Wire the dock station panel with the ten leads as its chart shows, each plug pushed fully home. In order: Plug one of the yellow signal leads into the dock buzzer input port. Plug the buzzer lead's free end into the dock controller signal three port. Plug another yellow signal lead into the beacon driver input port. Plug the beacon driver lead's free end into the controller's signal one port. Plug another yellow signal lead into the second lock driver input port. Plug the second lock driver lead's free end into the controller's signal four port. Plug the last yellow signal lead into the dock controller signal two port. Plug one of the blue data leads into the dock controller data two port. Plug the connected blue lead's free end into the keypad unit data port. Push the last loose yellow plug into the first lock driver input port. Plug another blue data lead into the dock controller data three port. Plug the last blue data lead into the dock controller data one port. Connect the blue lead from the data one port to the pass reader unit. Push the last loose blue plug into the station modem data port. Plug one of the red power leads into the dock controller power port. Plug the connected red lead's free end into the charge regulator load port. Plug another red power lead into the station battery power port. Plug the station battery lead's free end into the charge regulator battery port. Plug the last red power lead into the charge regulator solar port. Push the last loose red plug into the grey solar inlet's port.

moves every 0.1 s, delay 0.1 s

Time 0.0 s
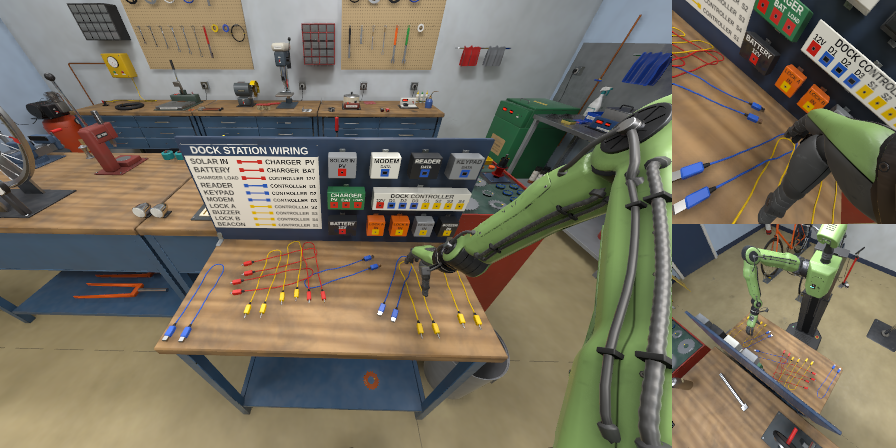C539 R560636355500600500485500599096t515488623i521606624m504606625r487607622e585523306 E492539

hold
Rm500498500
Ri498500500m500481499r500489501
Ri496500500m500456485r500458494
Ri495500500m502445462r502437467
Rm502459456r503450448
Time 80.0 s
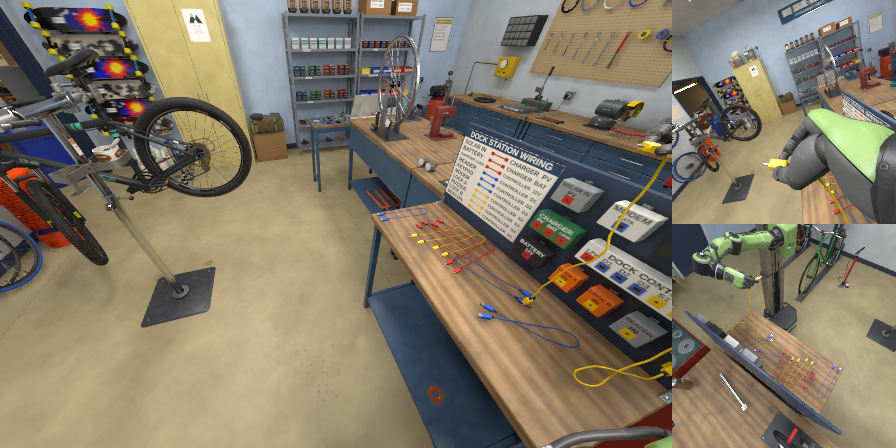C539 R627533339416555503497491600002t516535624i516559625m506545562r490543555e618528266 E492539

hold
hold
hold
hold
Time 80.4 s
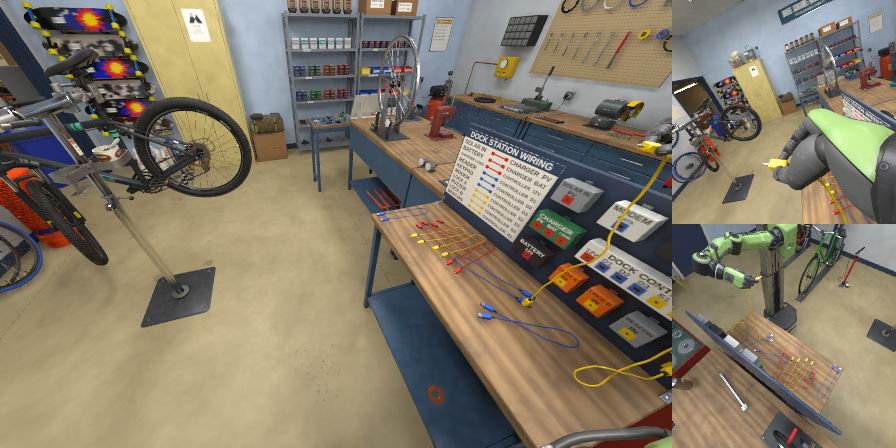C539 R627533339416555503497491600002t516535624i516559625m506545562r490543555e618528266 E492539

hold
hold
hold
hold
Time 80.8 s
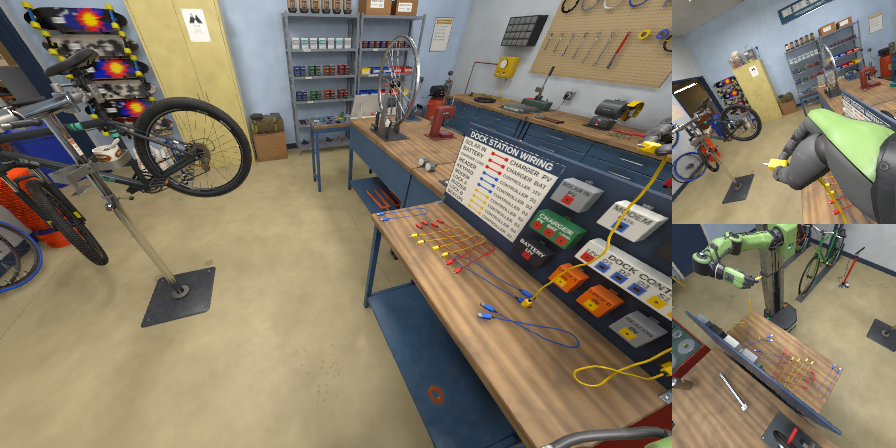C539 R627533339416555503497491600002t516535624i516559625m506545562r490543555e618528266 E492539

hold
hold
hold
hold
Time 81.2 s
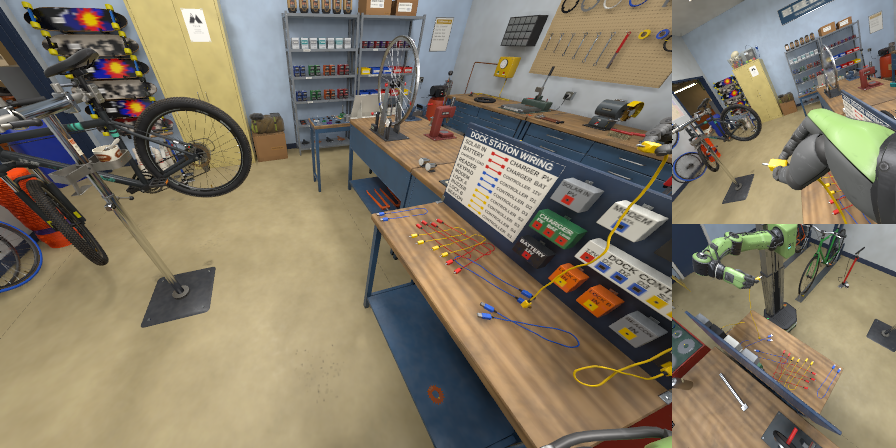C539 R627533339417555503497491600002t516535624i516559625m506545562r490543555e618528266 E492539

hold
hold
hold
hold
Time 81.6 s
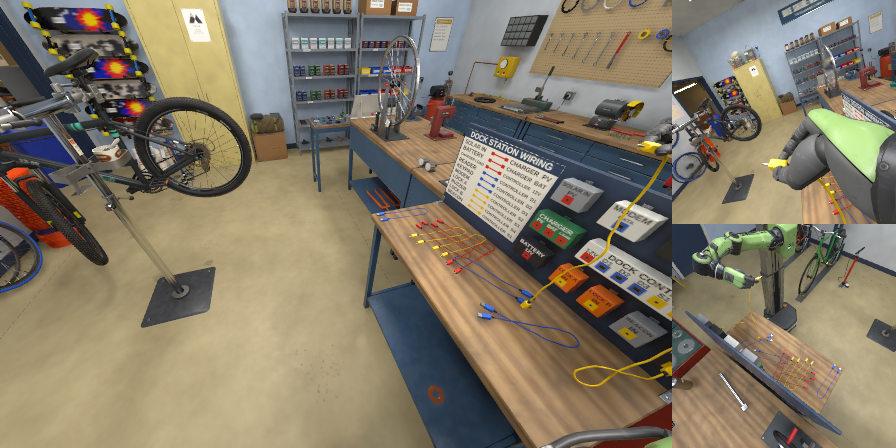C539 R627533339417555503497491600002t516535624i516559625m506545562r490543555e618528266 E492539

hold
hold
hold
hold
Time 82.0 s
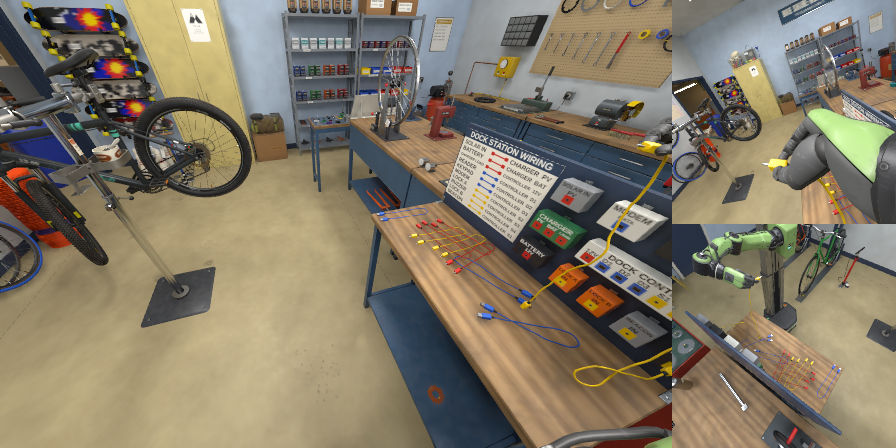C539 R627533339417555503497491600002t516535624i516559625m506545562r490543555e618528266 E492539

hold
hold
hold
hold
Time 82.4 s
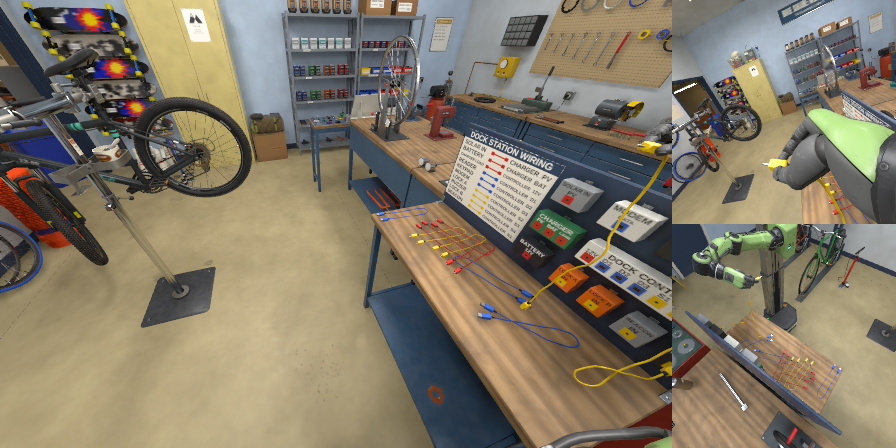C539 R627533339417555503497491600002t516535624i516559625m506545562r490543555e618528266 E492539

hold
hold
hold
hold
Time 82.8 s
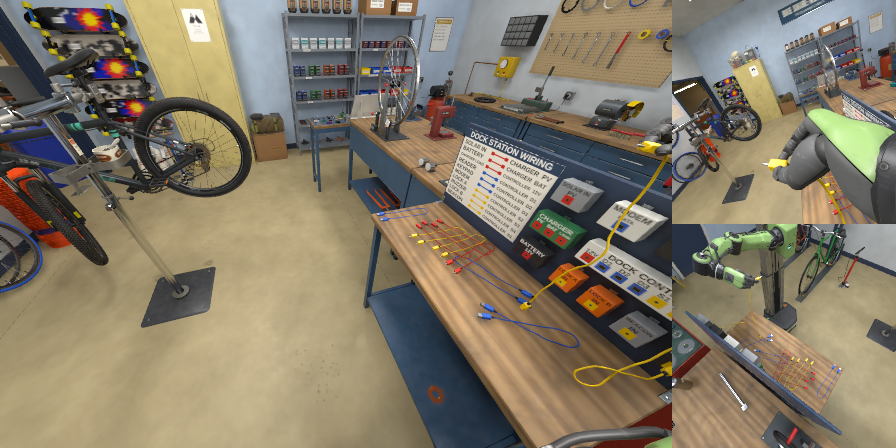C539 R627533339417555503497491600002t516535624i516559625m506545562r490543555e618528266 E492539

hold
hold
hold
hold
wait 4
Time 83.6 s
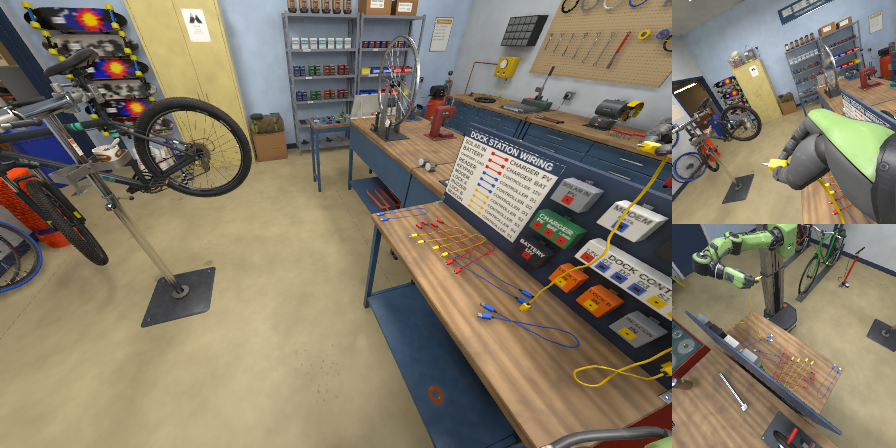C539 R627533339417555503497491600002t516535624i516559625m506545562r490543555e618528266 E492539

hold
R493499496499496501500
R485498490498491502500
R479497484496487502500
R475498479494483503500
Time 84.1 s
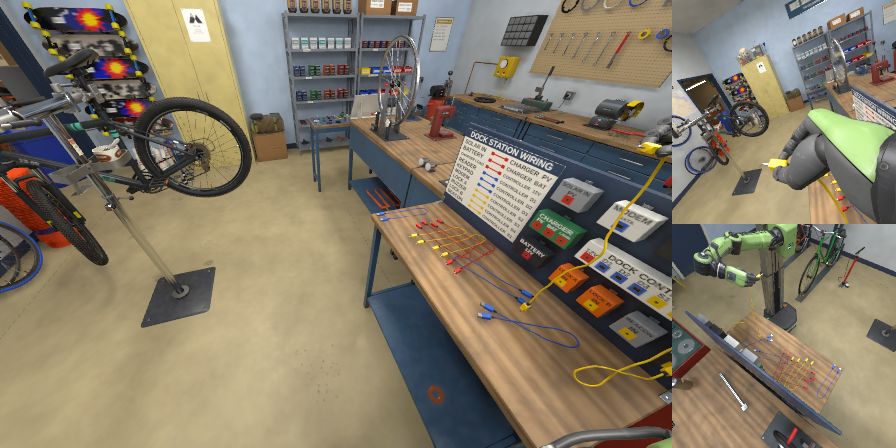C539 R623532335416553494489493599002t516535624i516559625m506545562r490543555e618527266 E492539

R474502476493481504500
R477507475493481505500t502523490i504478490m500500501r500500501
R485519481493484507500t503528487i505474487
R492531489493489508500t504531485i505470484
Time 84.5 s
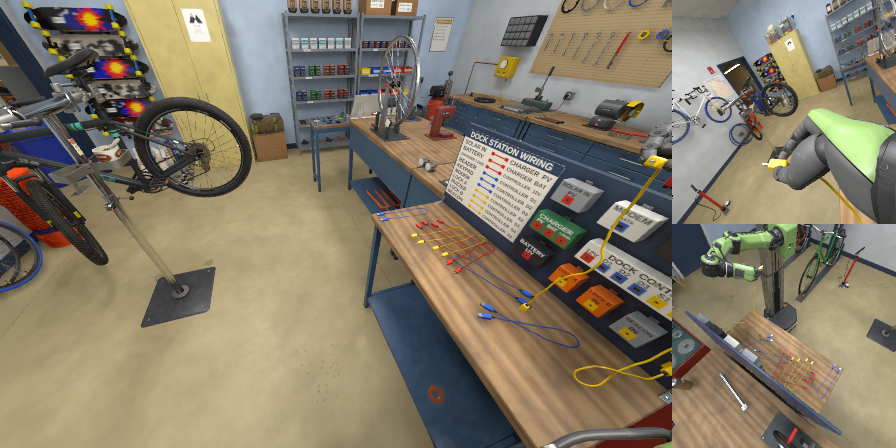C539 R613534324418546466463501593001t516536624i518559625m506545562r490543555e619528264 E492539

R498537495494494508500t504530486
R501538499495498507500t503522491i503477490m500500499r500501499
R507536501497502506500t503518493i502482492
R514533502498507504500
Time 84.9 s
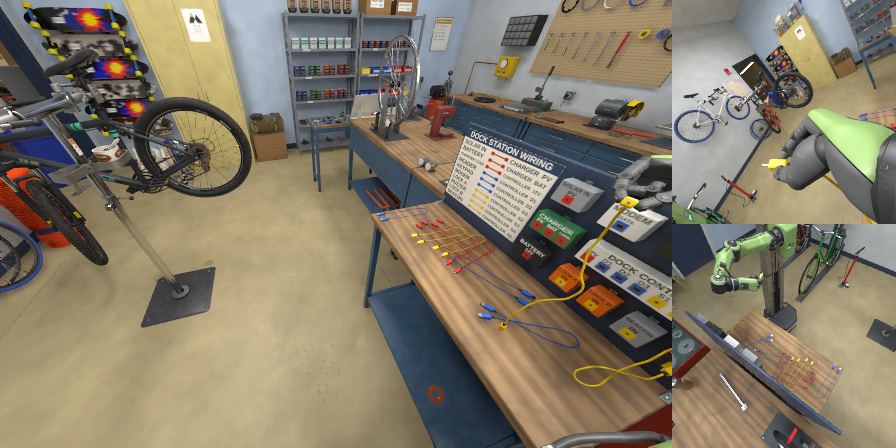C539 R612550322416533457456504589001t515536624i517559625m506545562r490544555e621538264 E492539

R522529503499511501500r500499500
R527524503500513498500
R529523503500514495500t503523491i504477490m500500501
R528523503500513493500t504527488i506473487r500500501
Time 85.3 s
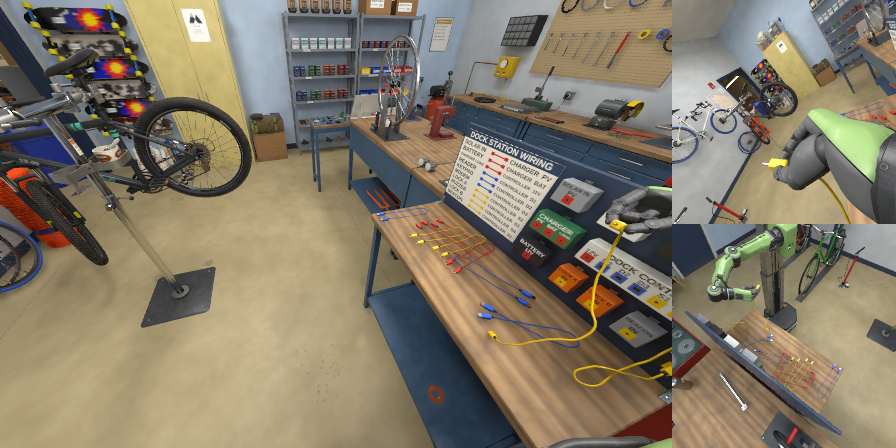C539 R622562324410532472472504596001t516536624i516559625m506545562r490543555e623546264 E492539

R527523502501512490500t504531485i506469484
R526521501501510488500t505534482i505466481
R521517500501508490500t506538479i509463478
R514511500500505493500t506539477i509462476
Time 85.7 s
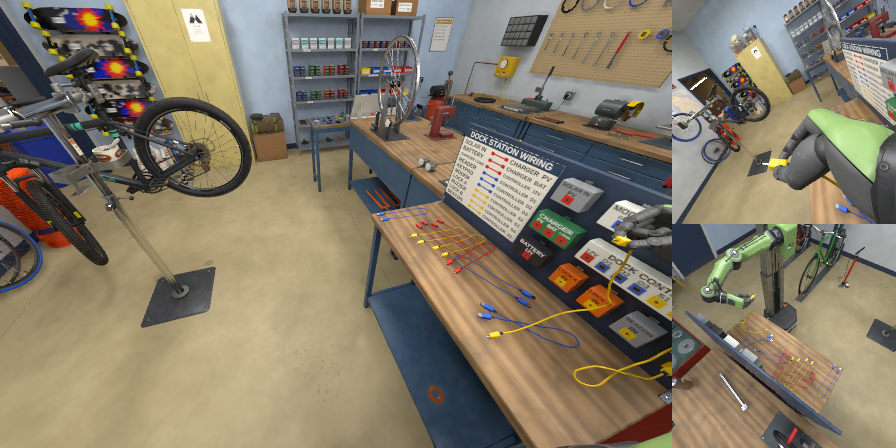C539 R634572325412545488489506599000t516537623i516559625m506545562r490543556e623548265 E492539

R507506500500502495500t505536480i508464479
Rt504529486i506470485m500500499r500501499
Rt503522491i504476490m500501498r500501498
Rt502517494i503481493m500500499r500500499
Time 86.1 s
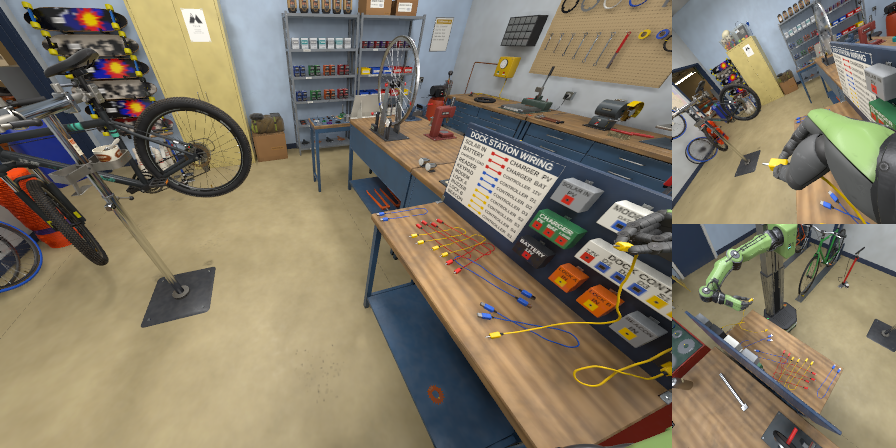C539 R637575325414550490493506600000t516537623i516559625m506545562r490544555e623549266 E492539

hold
Ri502481492m500499501
hold
hold
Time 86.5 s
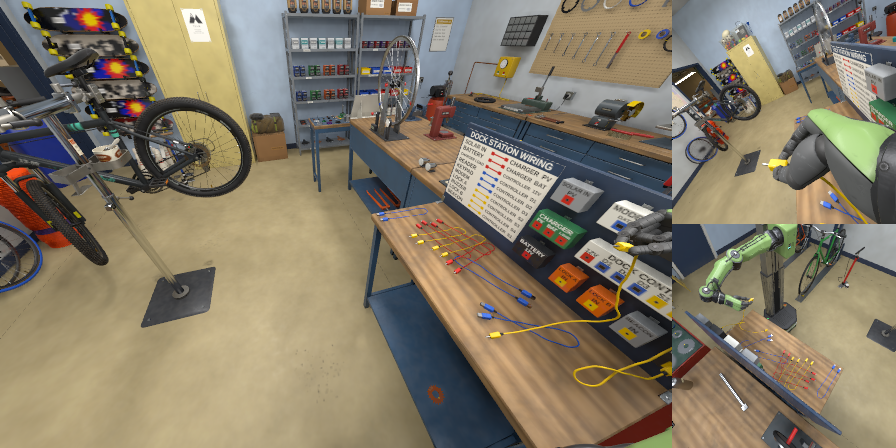C539 R637575325414550490493506600001t516535624i516559625m506545561r490544555e623549266 E492539

hold
hold
hold
hold
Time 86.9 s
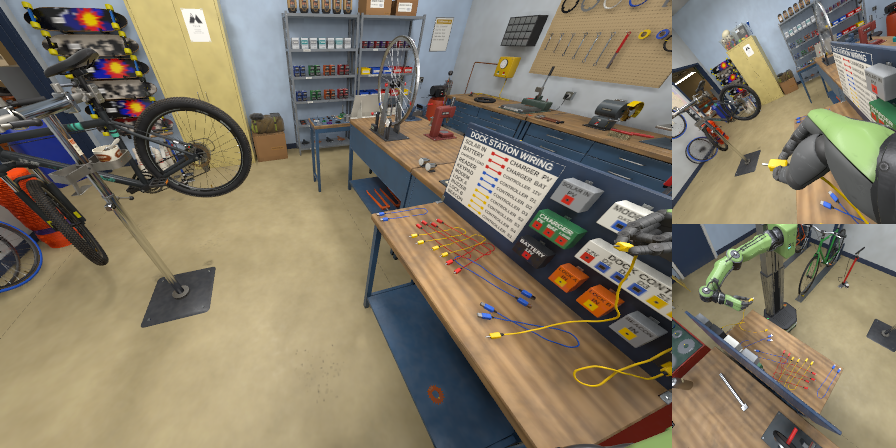C539 R637575325414550490493506600001t516535624i516559625m506545562r490544555e623549266 E492539

hold
hold
Rt503519493m500500501r500500501
hold
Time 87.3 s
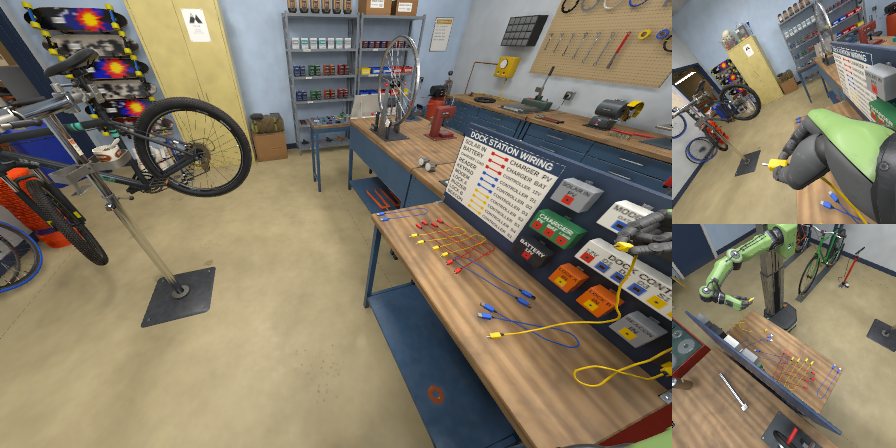C539 R637575325414550490493506600001t516535624i516559625m506545562r490544555e623549266 E492539

hold
hold
hold
hold
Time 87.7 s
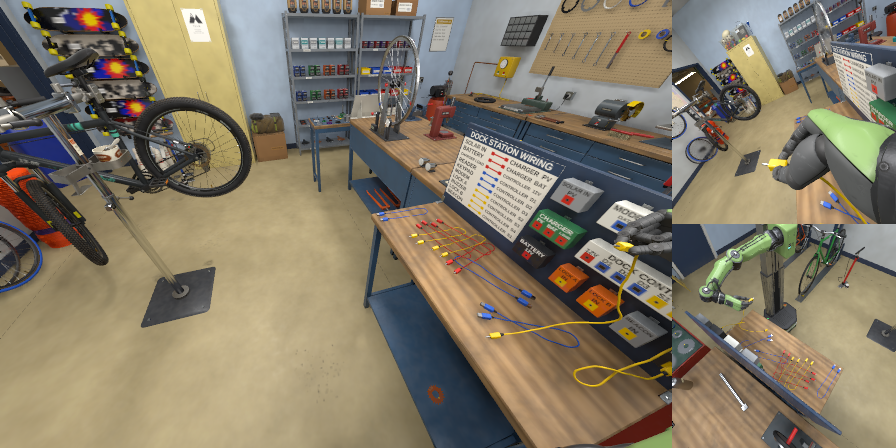C539 R637575325414550490493506600001t516535624i516559625m507545562r490544556e623549266 E492539

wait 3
R499504512500504499500
R498508526501508498500
R497512538502512497500t502521491i503480491
R498514546502516496500t503526489i504476489
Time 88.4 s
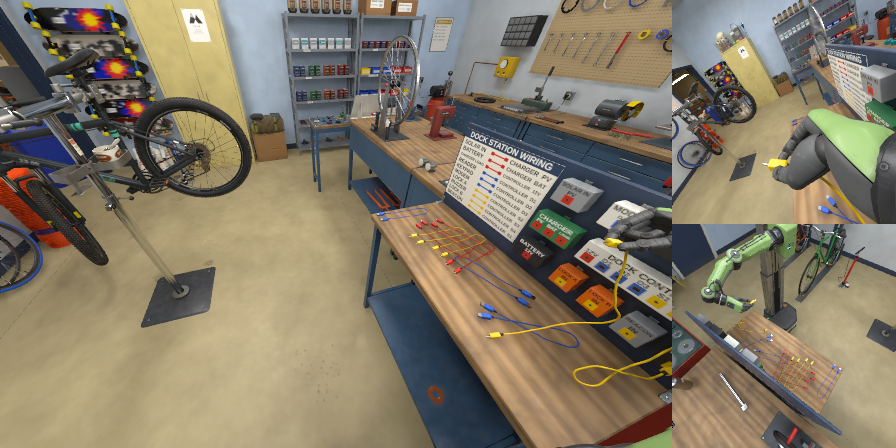C539 R637577331414551496498506600001t516535624i516559625m507545562r490544556e623548266 E492539

R500514549503519496500t504530486i506472486
R501513547503519496500t505533483i507468482
R501511543504519496500t505537480i508465479
R502509541505520496500t506540477i509462476
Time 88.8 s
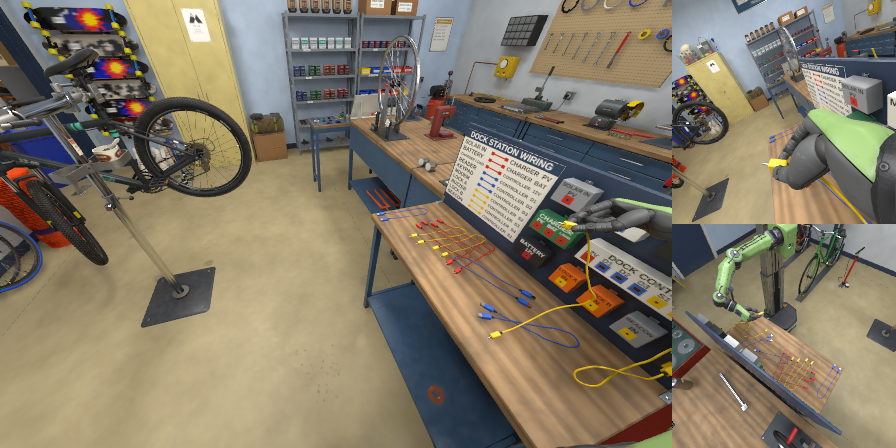C539 R636583351419555518523502597000t516536624i516558625m507545562r490544556e623548266 E492539

R504508538505520496500
R505506534506520496500t505539477
R506504530506520497500
R507503527506521497500
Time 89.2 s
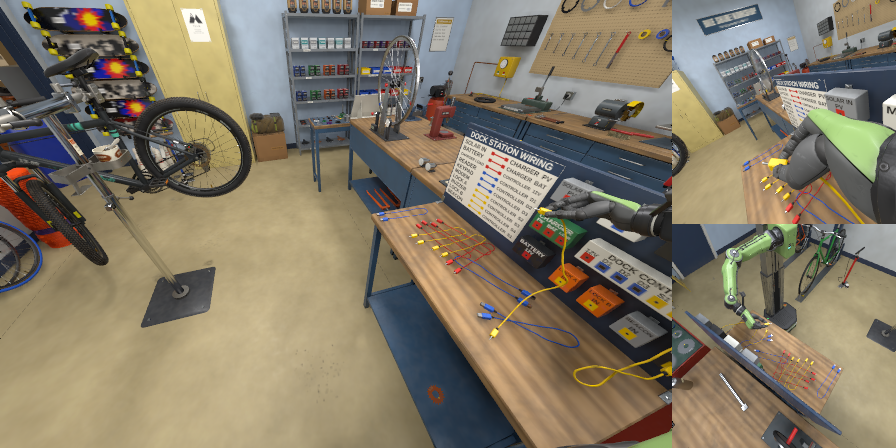C539 R638586369431557544549493587000t517537623i516559625m507545563r490544556e623548265 E492539

R509501523507521497500
R510499518507521497500
R511498513507521497500
R512497509507522496500t504536480i508463477
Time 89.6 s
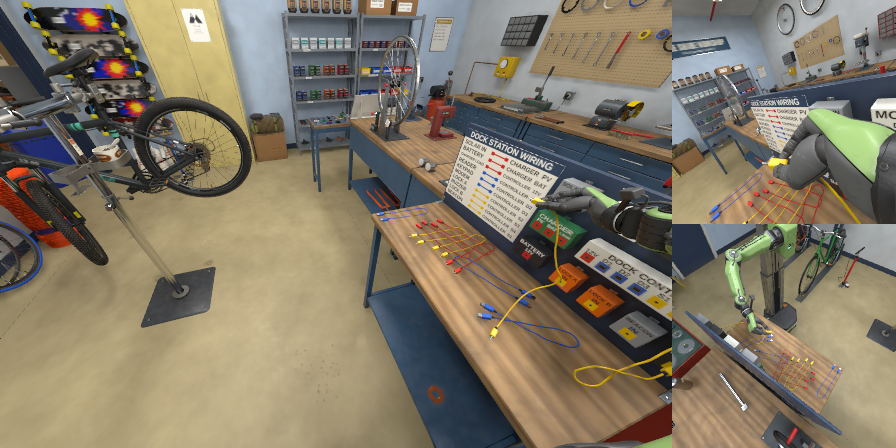C539 R642587379450554568573484567000t517537623i516559625m507545563r490544556e623549264 E492539

R514496504507522496500t503529486i506469484
R514495499507522497500t502523490i505475488m500501499r500500499
R515496494506522497500t501517494i503481492
R516496489505523497500
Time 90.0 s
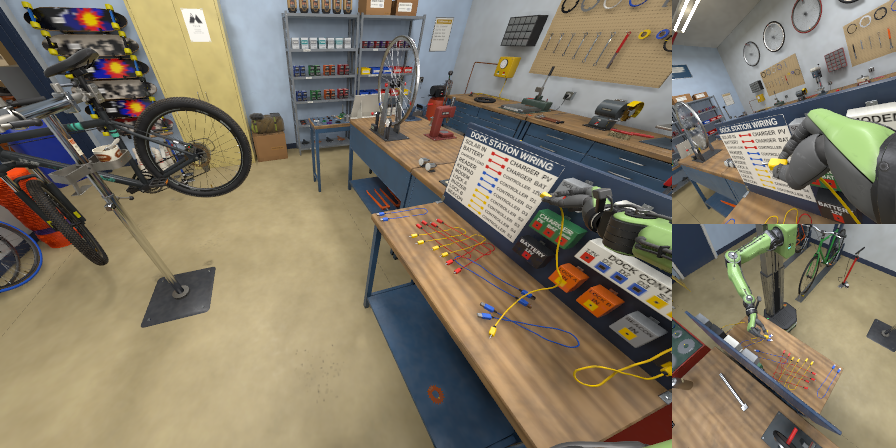C539 R649585382478548585589474538000t517536624i516559625m507545562r490544555e624553262 E492539

R516497485505522498500t501518493m500500501
R516498482504521498500t502524489i504477489r500500501e501525494
R516500478502522499500t503529487i506473486
R515502473502524499500t503532484i506469483
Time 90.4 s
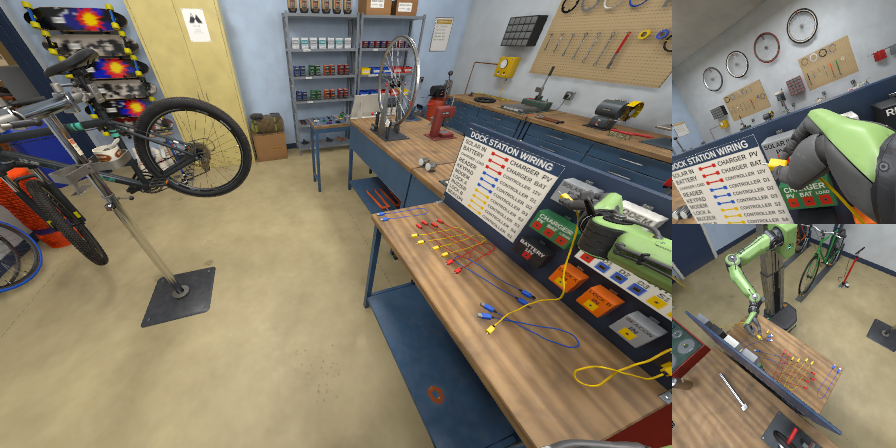C539 R658584377509542590595469505001t516536624i516559625m507545562r490544555e625560260 E492539

R514505468501526499500t505536481i506465479
R513508464499527500500t506539477i509462476e498521498
R510510467498522502500t506540477e498519499
R507508475497516502500
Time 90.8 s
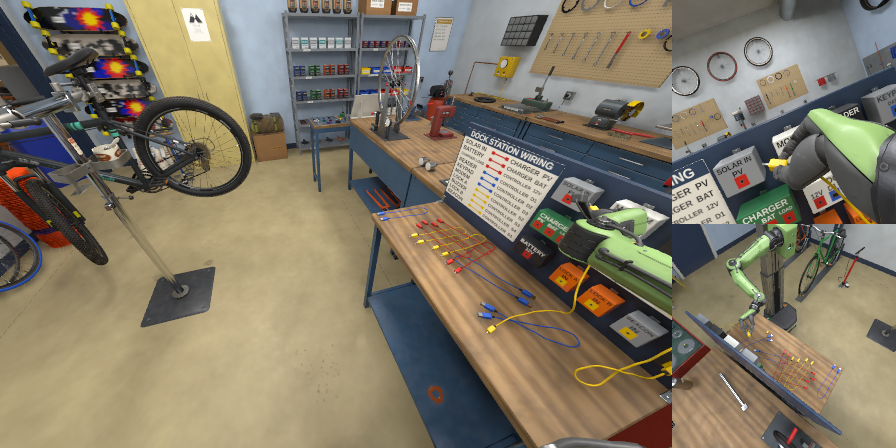C539 R665586363543541580590469469001t516536624i516558625m507545563r490544556e625567260 E492539

R503506484498510501500i509461475
Rt505538478i508462476
Rt504532484i507468482m500500499r500500499
Rt503524489i505475488m500500498
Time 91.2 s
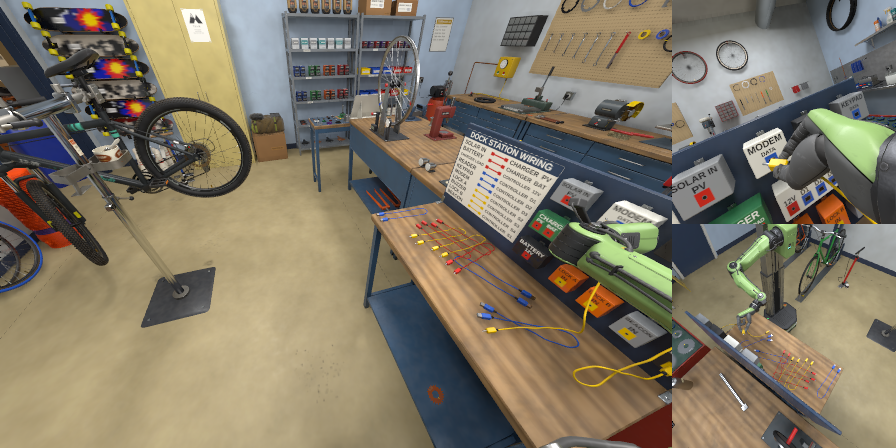C539 R668589355554544572584470456000t516537623i516558625m507545563r490544556e624571259 E492539

Rt502517493i503482492
Rm499500500
Rt502518493m500500501
hold
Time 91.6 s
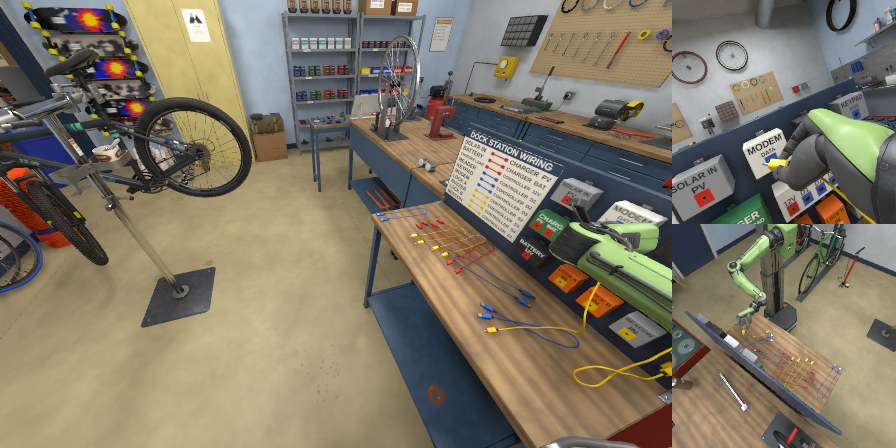C539 R668589355554544572584470456002t516536623i516559625m506545561r490544555e624571259 E492539

B498500503
B490500516
B479499532
R499498498500500500500 B472499542
